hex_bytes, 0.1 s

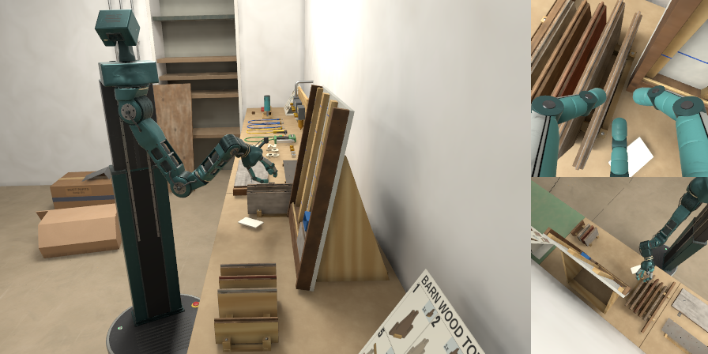R 5 549 1545, 62 77 14, -6 22 -97, 36, tips 0 -26 152, 23 13 152, -23 13 153. Base. Camera 1589, -1 34 94, 100 2 0

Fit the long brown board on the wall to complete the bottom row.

81A6FB8617CE7497C0C14800800800800800800800800800800800800
